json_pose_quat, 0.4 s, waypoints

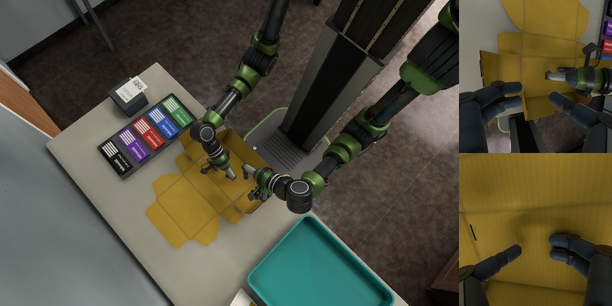R 504 -44 807, 4 19 -98, 1 -98 -19, 38, tips 0 -28 129, 12 27 131, -12 27 130. L 491 79 953, 19 -34 -92, -8 -94 33, 38, tips 0 28 129, 12 -27 131, -12 -27 131. Base. Camera 712 186 1943, -24 -23 -94, -72 69 2
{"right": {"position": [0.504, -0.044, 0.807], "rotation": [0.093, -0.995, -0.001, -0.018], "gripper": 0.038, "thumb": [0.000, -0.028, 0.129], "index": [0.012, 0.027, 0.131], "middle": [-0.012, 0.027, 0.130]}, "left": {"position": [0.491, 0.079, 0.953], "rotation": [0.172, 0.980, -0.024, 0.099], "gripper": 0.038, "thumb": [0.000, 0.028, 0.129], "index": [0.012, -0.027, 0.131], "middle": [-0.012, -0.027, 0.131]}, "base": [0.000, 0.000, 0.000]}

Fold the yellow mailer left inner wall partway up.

{"right": {"position": [0.553, -0.067, 0.833], "rotation": [0.102, -0.995, -0.005, -0.018], "gripper": 0.026, "thumb": [0.000, -0.019, 0.127], "index": [0.012, 0.019, 0.129], "middle": [-0.012, 0.022, 0.129]}, "left": {"position": [0.579, 0.116, 0.922], "rotation": [0.126, 0.992, -0.007, 0.013], "gripper": 0.021, "thumb": [0.000, 0.017, 0.126], "index": [0.012, -0.017, 0.129], "middle": [-0.012, -0.017, 0.129]}}
